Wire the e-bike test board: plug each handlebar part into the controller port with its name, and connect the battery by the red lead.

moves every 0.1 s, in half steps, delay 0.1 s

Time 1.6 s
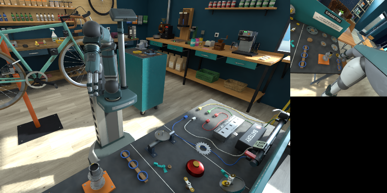C530 R451566388501600500508500400096t515488623i521606624m504606625e436541500

hold
Rm500498500
Ri498500500m500481499
Ri496500500m500456485
Ri495500500m501444462
Ri496500500m502457456
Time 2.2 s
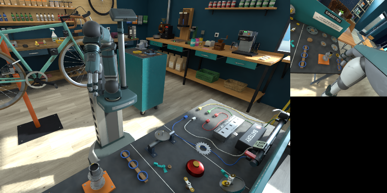C530 R451566388501600500508500400087t515488623i519605624m504575619e436541500

Rm502480467
hold
Rm501498493
Rm500500495
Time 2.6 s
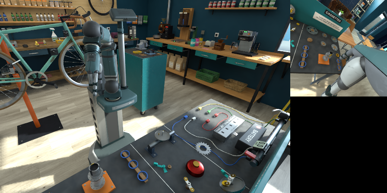C530 R451566388501600500508500400071t515488623i516605624m506544579e436541500

R500498500
R500492500e500494500
R500486500e500484500
R500478500e500476500
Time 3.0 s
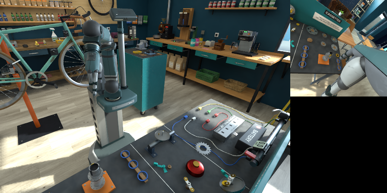C530 R451565388501600500508500400071t515488623i516605624m506544574e436540500

R500472500e500470500
R500466500e500464500
R500458500e500458500
R500452500e501456498
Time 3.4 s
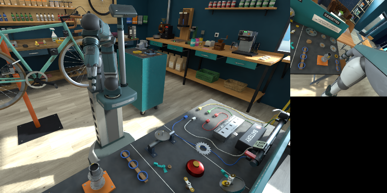C530 R451559388501600500508500400071t515488623i516605624m506544574e436535500

R500446500e500456496
R500450500e499456497
R500452500e501456498
R500456500e500456500
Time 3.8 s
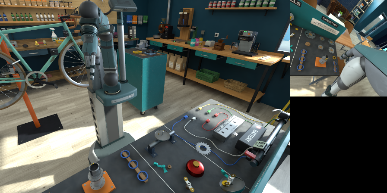C530 R451548388501600500508500400071t515488623i516605624m506544574e436526500

R500456500e500456500
R500458500e500456500
R500456500e500456500
R500454500e500456500
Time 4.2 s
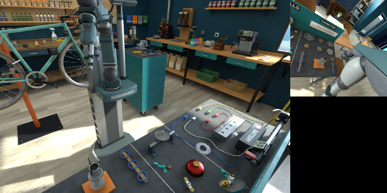C530 R451538388501600500508500400071t515488623i516605624m506544574e436515500

R500456500e500456500
R500456500e500456500
R500458500e500456500
R500458500e500456500
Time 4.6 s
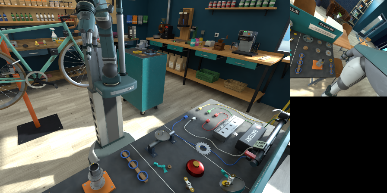C530 R451530388501600500508500400071t515488623i516605624m506544574e436508500

R500456500e500456500
R500456500e500456500
R500458500e500456500
R500458500e500456500
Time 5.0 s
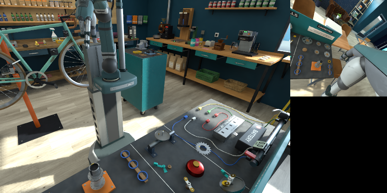C530 R451520388501600500508500400071t515488623i516605624m506544574e436497500

R500454500e500456500
R500456500e500456500
R500458500e500456500
R500456500e500456500
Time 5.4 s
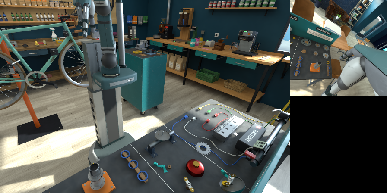C530 R451511388501600500508500400071t515488623i516605624m506544574e436488500

R500456500e500456500
R500456500e500456500
R500456500e500456500
R500454500e500456500
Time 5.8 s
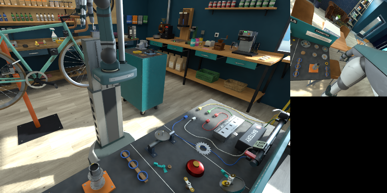C530 R451502388501600500508500400071t515488623i516605624m506544574e436479500

R500456500e500456500
R498458499e500456500
R498458499e500456500
R500456500e500456500
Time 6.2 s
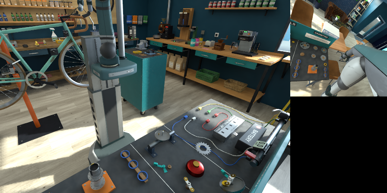C530 R451493388501600500508500400071t515488623i516605624m506544574e436469500

R500456500e500456500
R500456500e500456500
R500456500e500456500
R500456500e500456500
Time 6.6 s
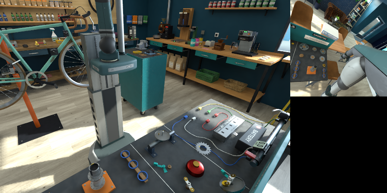C530 R451485388501600500508500400071t515488623i516605624m506544574e436463500

R500458500e500456500
R500462500e499456502
R500468500e500456504
R500474500e501466503
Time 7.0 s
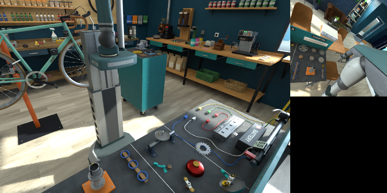C530 R451476388501600500508500400071t515488623i516605624m506544574e436454500

R500482500e499478502
hold
hold
hold
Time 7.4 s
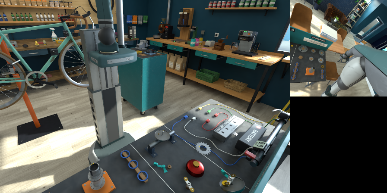C530 R451474388501600500508500400071t515488623i516605624m506544574e436448500

R483514502498506499500t500511501i500483501
R463532501495512497500
R442552503491518495500t500513501i500485501
R429564505488522496500t500512500i500488500
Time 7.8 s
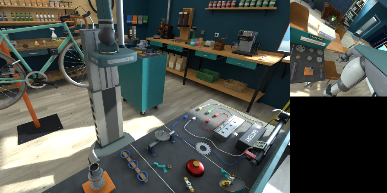C530 R445480388503600497501497400052t515499624i516589625m506544574e435448505

R419574507487524495500t500513500i500487500
R417576508487526495500t500513500i500488500
R416578509488526496500t500512500i500488500
R415578511488526496500t500511500i500495500
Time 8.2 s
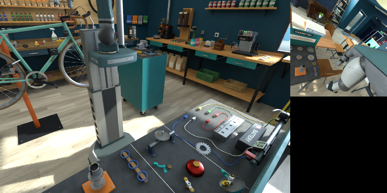C530 R429495389505599487483488402030t515513624i516575625m506544574e435448513

R413578515488526498500t500509500i500495500
R414578517488526498500t500505500i500499500
R414578520488526498500t501509498i501486497m500500499
R416578521488526496500t500503500i499497500m500499500
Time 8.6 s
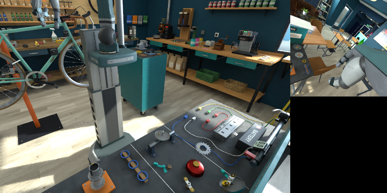C530 R412512392505597477465480408018t515523624i516569625m506544574e435448515

R417580524490526497500t501512497i501488497m500500499
R418580526490524497500t502527491i503477491m500500497
R419580529492524498500t499499501i499504501m500500501
R420578532492524498500t499491503
